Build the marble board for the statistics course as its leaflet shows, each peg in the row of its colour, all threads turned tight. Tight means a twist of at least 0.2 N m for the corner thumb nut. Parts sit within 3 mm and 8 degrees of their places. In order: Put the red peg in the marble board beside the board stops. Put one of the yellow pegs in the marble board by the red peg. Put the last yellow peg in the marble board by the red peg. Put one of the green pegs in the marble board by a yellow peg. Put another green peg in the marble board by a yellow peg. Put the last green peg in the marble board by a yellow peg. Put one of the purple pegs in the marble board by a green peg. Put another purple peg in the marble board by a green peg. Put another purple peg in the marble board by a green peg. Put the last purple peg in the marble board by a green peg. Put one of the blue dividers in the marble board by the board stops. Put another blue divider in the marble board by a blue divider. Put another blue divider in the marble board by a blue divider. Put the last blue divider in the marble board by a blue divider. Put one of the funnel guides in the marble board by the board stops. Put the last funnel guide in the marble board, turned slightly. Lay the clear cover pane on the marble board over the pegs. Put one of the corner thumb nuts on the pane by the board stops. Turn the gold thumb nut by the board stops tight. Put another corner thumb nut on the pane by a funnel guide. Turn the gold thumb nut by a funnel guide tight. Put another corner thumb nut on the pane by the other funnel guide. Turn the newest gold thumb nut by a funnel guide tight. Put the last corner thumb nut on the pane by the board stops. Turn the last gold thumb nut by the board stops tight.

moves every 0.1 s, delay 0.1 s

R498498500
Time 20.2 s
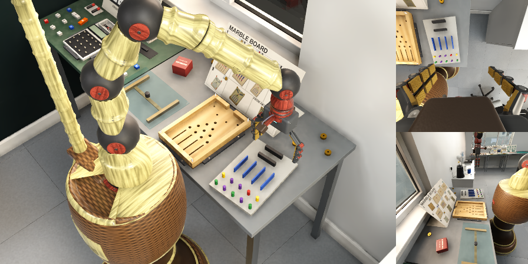C550 R549793473499600500569500428132e461666475

R498501500
R499507500e502509500
R499515500e502518500
R498522500e502522500
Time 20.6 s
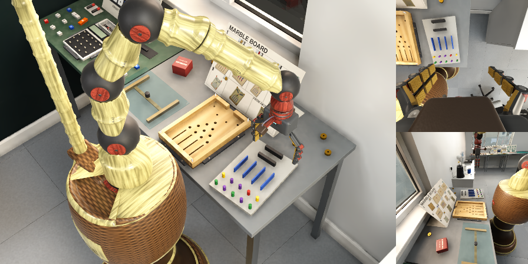C550 R549796473499600500569500428132e462667475

R498523500e503522500
R498522500e503522500
R499519500e502521500
R499517500e501520500
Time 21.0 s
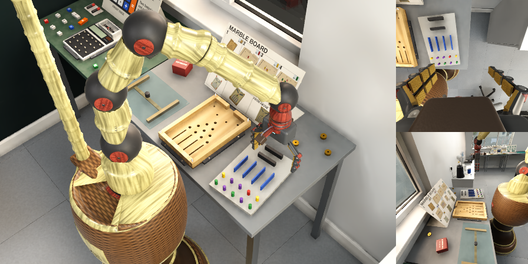C550 R549808473499600500569500428132e462679475

R499517500e501520500
R498517500e501520500
R498513500e499519500
R498506500e498513500
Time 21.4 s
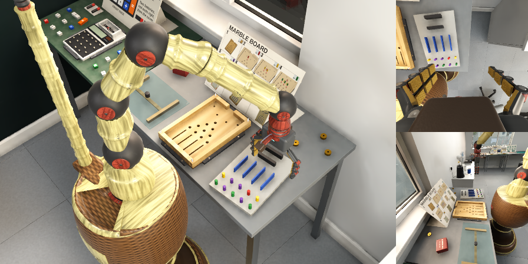C550 R548815473499600500569500428132e462686475

hold
hold
hold
hold
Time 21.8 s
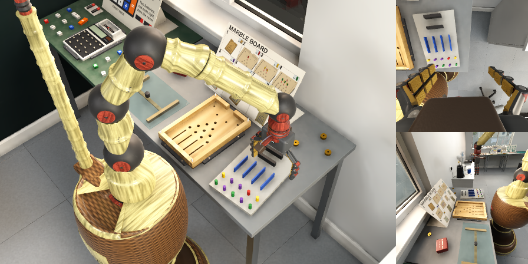C550 R548816473499600500569500428132e461689475

R496506502500500500460
R492514504500499500460
R485526507500499500460
R480536510500499499500
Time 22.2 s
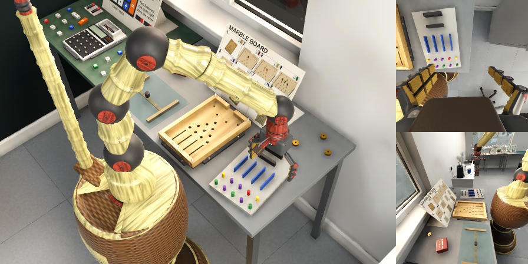C550 R545822475499600500570501429130e463690475

R476543512500498499460
R474544512500498499460
R475544512501498499460
R477544511501498499460
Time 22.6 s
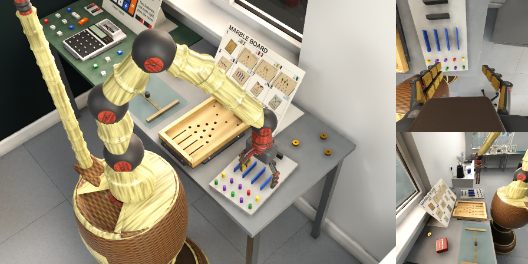C550 R535842480500600500572500431097e467694477

R483543508500498500460
R489540505500499500460
R495529502501500500460
R497518500501500500460
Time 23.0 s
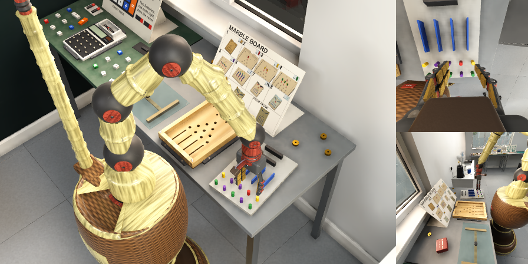C550 R530859483499600499573500432065e475699479

R498507499500500499464
R498501500500500499500
hold
hold
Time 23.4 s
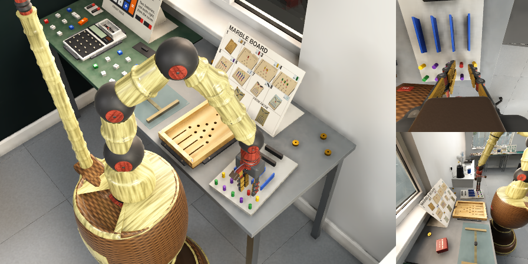C550 R530862483500600500573500432025e479702479

hold
hold
R499497500
R498496500
hold
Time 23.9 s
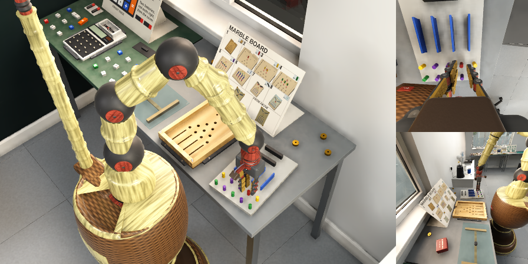C550 R530862483500600500573500432025e478702479

hold
hold
R499508501500500500475
R499516501
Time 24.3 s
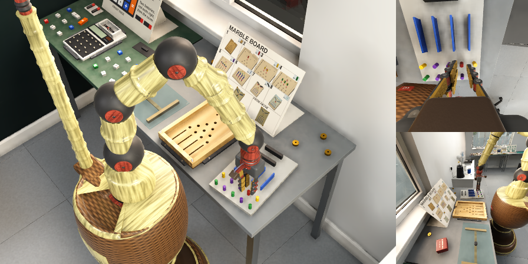C550 R530862483500600500573500432025e478702479

R499513501
R499504500
R498499500
hold
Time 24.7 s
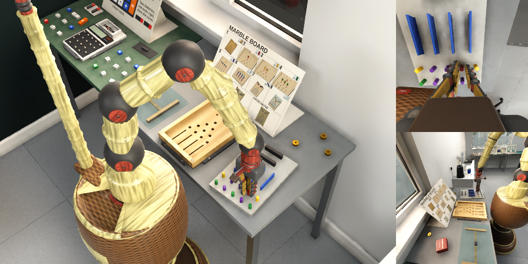C550 R530867483500600500573500432010e482705479

hold
hold
hold
R499498500
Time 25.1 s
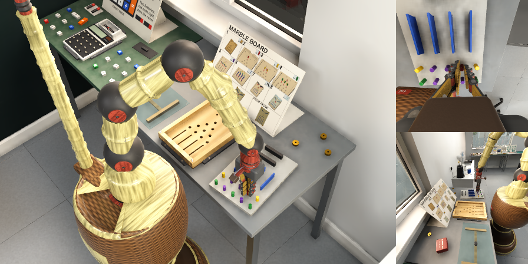C550 R530867483500600500573500432009e482705480

R499494500
R499489501
R497482503
R495477508
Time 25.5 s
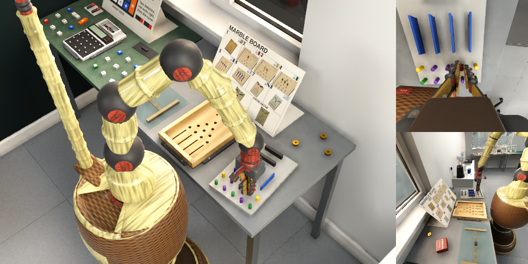C550 R530865483500600500573500432009e480703479

R492478521
R489484536500501500500
R485492550500502500500
R481497558501503501500
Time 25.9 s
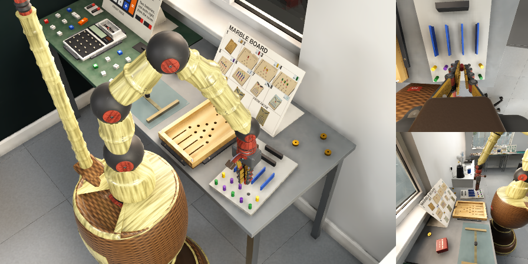C550 R527857492501600499573499431009e472699483

R479499561502503501500
R479499562502502500500
R480499562502502500500
R480499561502503501500
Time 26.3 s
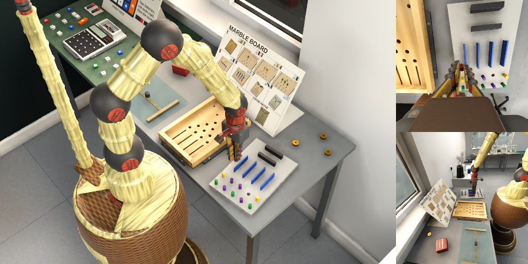C550 R519856518501600498570498428009e468698495

R480499561
R480499562502502501500
R480499562502503501500
R480500559502503501500
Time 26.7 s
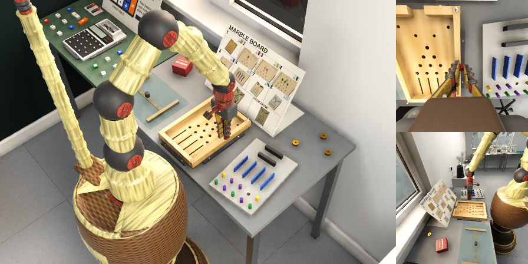C550 R510856548501600498567498426009e465701510

R483502551502502501500
R487505540
R492510524502501501500
R497514511
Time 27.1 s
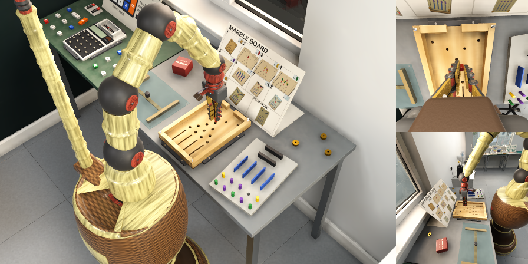C550 R503858567500600499565499424009e464704519

R500513503
R500508500
R500503498
hold
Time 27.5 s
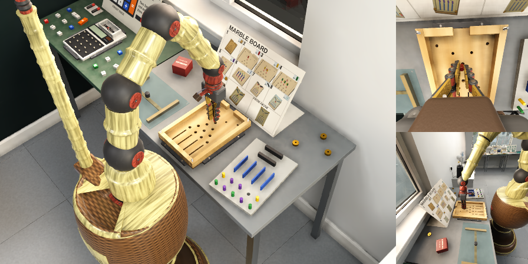C550 R503863571500600500565500424009e466707523

hold
R500499499
hold
hold
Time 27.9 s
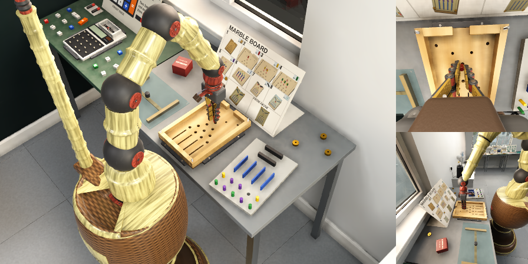C550 R503863571500600500565500424009e466708523

hold
R500499498
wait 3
R501498498
R502499498
R501501498
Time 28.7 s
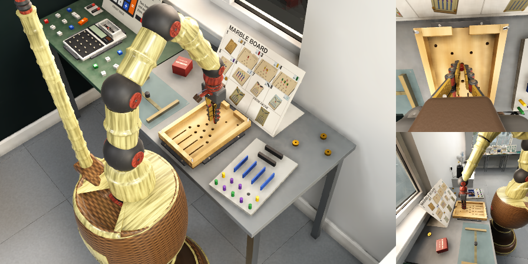C550 R503864570500600500565500424009e466708523

R500503499
R500503499
R501504499
R501504499
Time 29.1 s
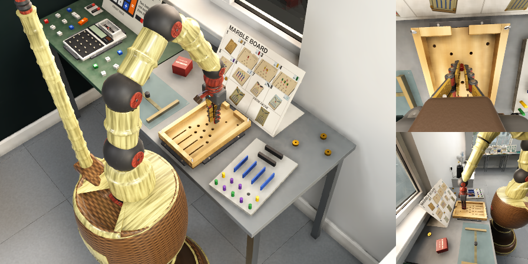C550 R503866570500600500565500424009e467709524

R500504499
R500502499
hold
hold
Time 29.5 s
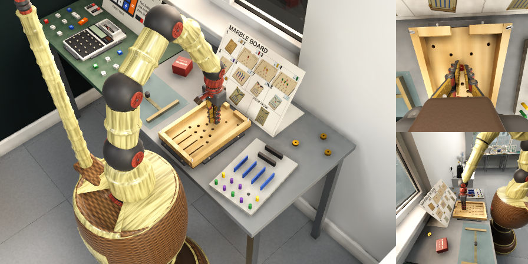C550 R503867570500600500565500424009e468710525

R500500499500500500516
hold
R500499499
hold
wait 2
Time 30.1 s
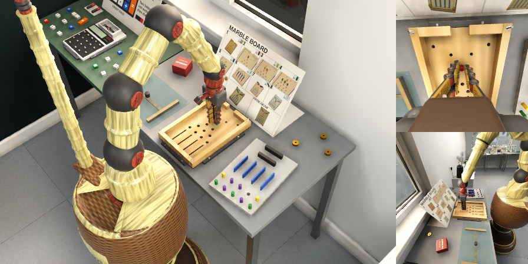C550 R503867570500600500565500424016e468710525

R500497498
R500496498
R500493499
R500490499
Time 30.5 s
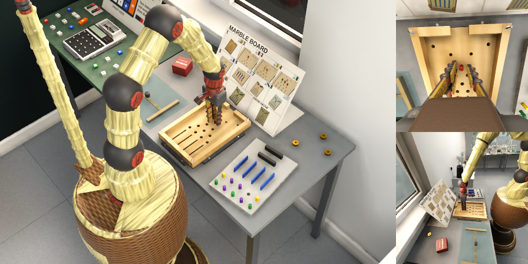C550 R503867570500600500565500424025e468710525

R500483497
R500477493
R501479481
R502485469500499500500
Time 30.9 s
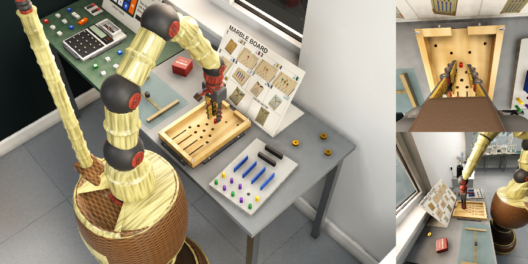C550 R503859568500600500565500424025e464704518

R503492456499498500500
R504497446499497500500
R504499442499497500500
R504499441500497500500
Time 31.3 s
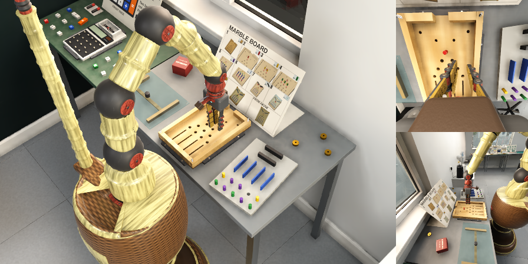C550 R505857548500600500567500426025e463699506

R504499441499497500500
R504499441499497499500
R504499442499497499500
R504499444498497500500
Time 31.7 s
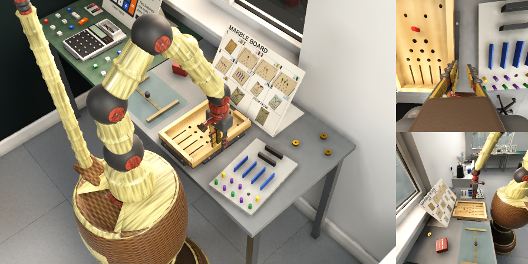C550 R506857526500600501570501429025e462697497

R504501452498497500500
R503503463
R501506477
R500510489
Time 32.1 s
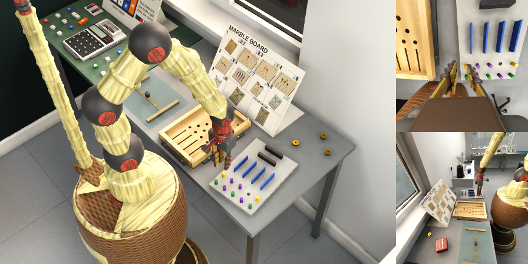C550 R508857506500600501573501431025e462696488

R500510497
R500506499
R499502499
hold
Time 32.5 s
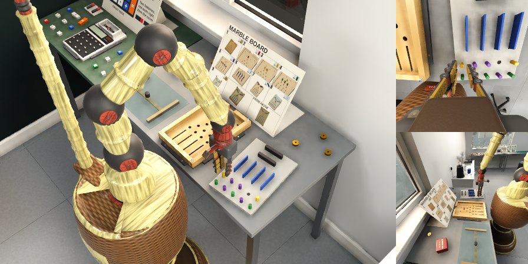C550 R508861503500600500573500431025e466698488

hold
hold
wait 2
R499499500
hold
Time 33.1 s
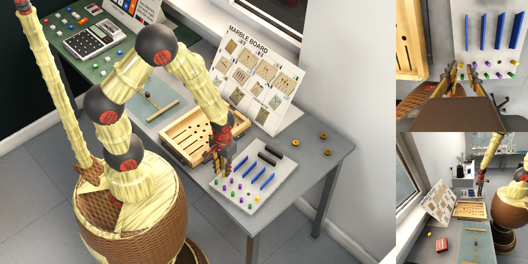C550 R508862503500600500573500431025e466698488

hold
hold
R499508500500499500475
R500515499
R500512499
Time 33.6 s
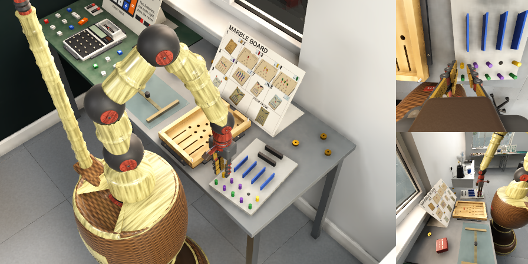C550 R508866503500600500573500432025e469700490

R500504500
hold
R499498499
hold
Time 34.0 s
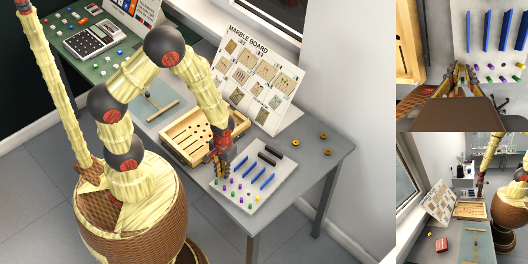C550 R508867503500600500573500432010e470701490

hold
hold
hold
R499494500
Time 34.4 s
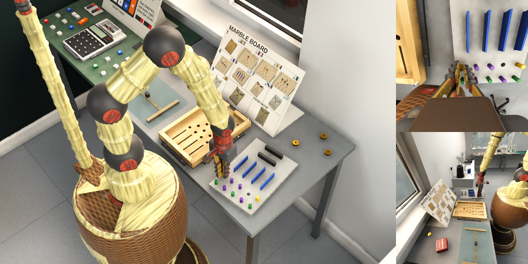C550 R508867503500600500573500432009e470701490

R499489500
R499482503
R497477509
R495479523500501500500
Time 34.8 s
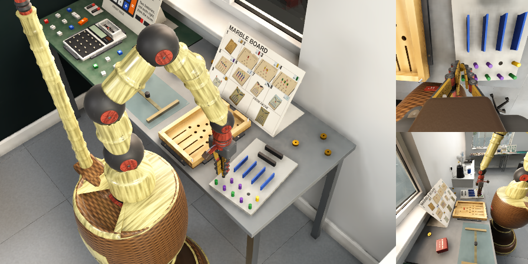C550 R508861504500600500573500432008e467699489

R491485538500502500500
R488492553501503500500
R486497562501504501500
R485499566501504501500
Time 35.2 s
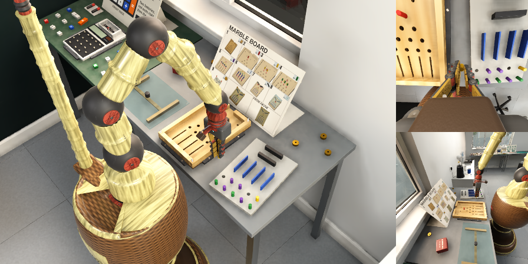C550 R504856523501600499571498429009e460696494

R485499567502503501500
R484499566503503501500
R485499564502503501500
R487502555502503501500
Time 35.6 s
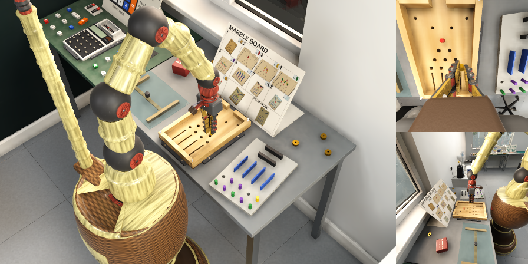C550 R498856552501600499567498426009e459699508

R490506544502503501500
R494511526
R497515512
R499513503
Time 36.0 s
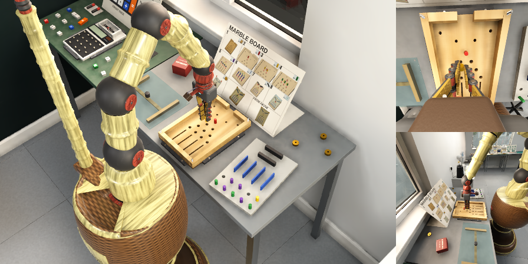C550 R494861569500600499565499424009e461705521

R500508500
R500503499
hold
hold
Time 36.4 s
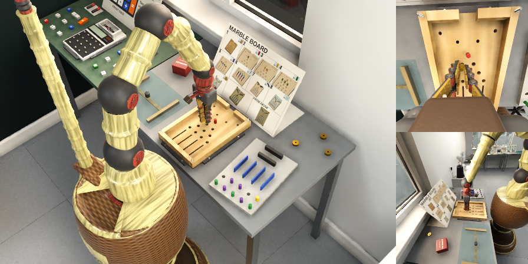C550 R494864569500600500565500424009e461706522

hold
hold
R501498498
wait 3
R500499499
R501500499
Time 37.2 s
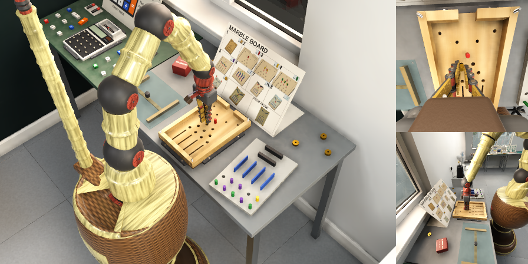C550 R494864569500600500565500424009e462706522

R501501499
R500503499
R500504498
R500504498
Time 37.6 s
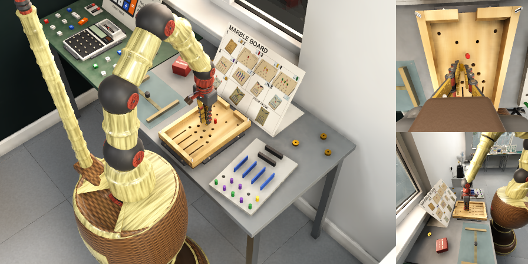C550 R494865569500600500565500424008e462707523

R500505498
R500507498
hold
R500501498
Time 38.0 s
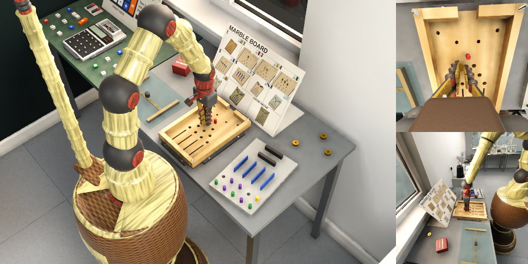C550 R494867569500600500565500424008e463708524

hold
hold
R500501499500500500516
R500500499
hold
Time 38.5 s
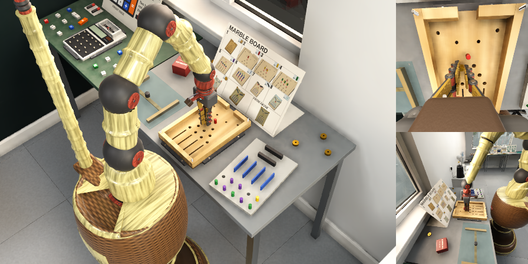C550 R494867569500600500564500424008e463708524

hold
hold
R500497498
hold
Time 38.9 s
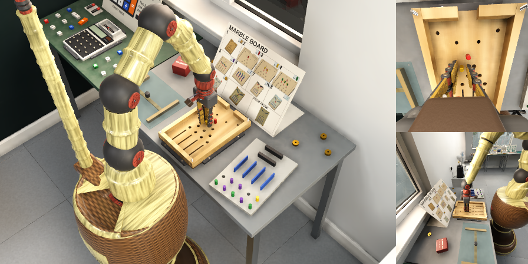C550 R494868569500600500565500424025e463708524

R500496499
R500494499
R500489499
R501482497
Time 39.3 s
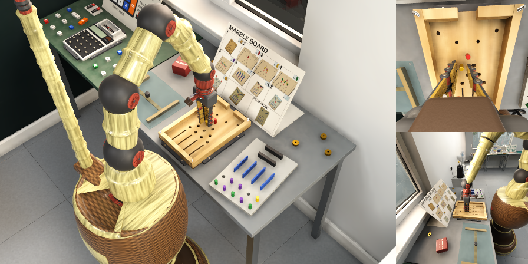C550 R494866569500600500565500424025e463708524

R503477493
R508479481
R514485468500499500500
R521492455500498500500
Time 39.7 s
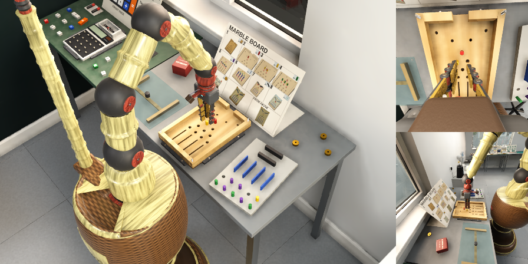C550 R497858563500600500565500424025e460703517

R525497446499498500500
R527499442499498500500
R527499441499498499500
R526499441499498499500
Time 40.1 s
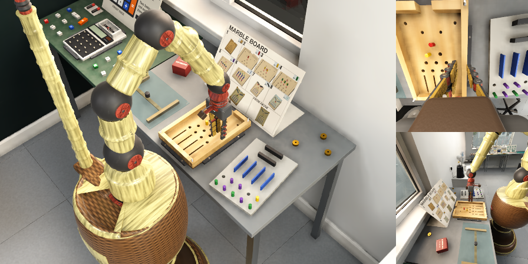C550 R509856537500600501567501426025e465699502

R526499441499498499500
R527499441499498499500
R527499441498497499500
R527500441
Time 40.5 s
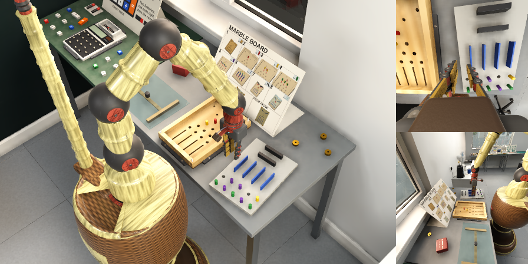C550 R519856515500600502570502428025e468698494

R527499441498498499500
R526499441498498499500
R525499443498498499500
R521501452498498500500
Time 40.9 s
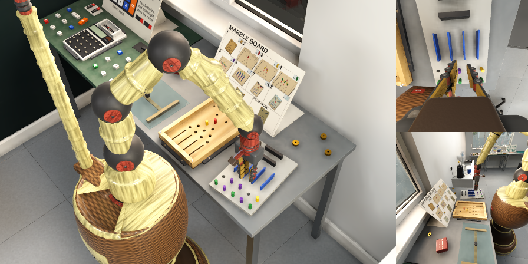C550 R532857487500600502572501431025e475700480

R517502463
R510507477498499499500
R504510490
R500510497
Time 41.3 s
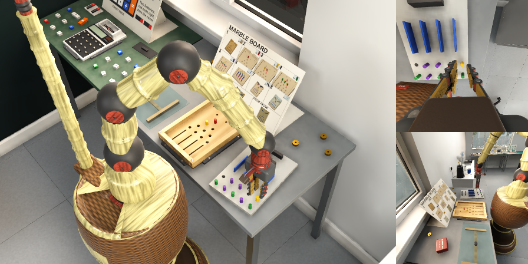C550 R538859476500600501573501432025e480702476

R499506499
R499502500
hold
hold
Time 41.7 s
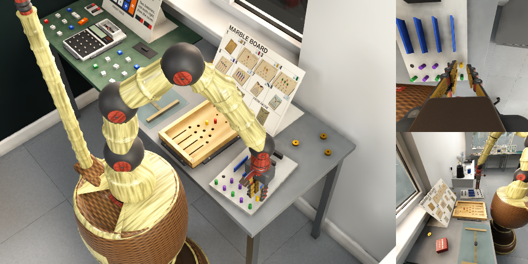C550 R538862476500600500573500432025e482704476

hold
hold
hold
R498498501
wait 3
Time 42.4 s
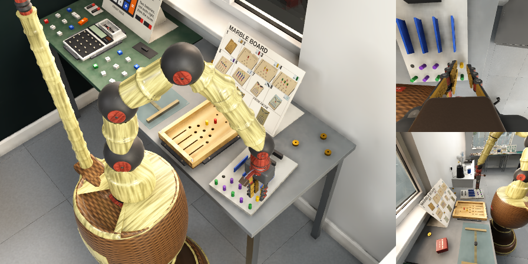C550 R538862476500600500573500432025e482704476

R499508500500500500475
R499515500
R498512500
R499503500
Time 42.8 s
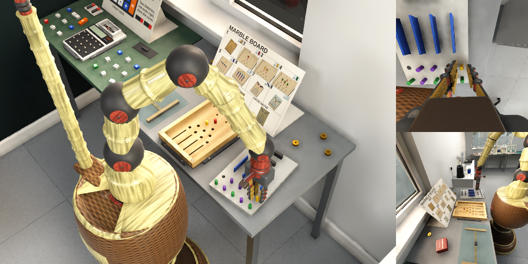C550 R538866476500600500573500432025e485706476

R498499500
hold
hold
hold
